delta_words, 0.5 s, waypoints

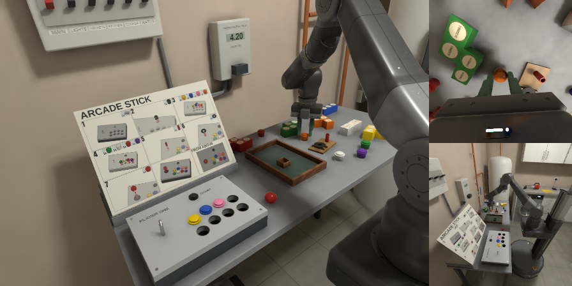R 327 471 941, 0 100 0, 89 0 -45, 32. Base. Camera 1305, -4 46 89, 100 9 0

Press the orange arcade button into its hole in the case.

R left 15 up 61 near 20 tipaway 0 close 30 B500500500
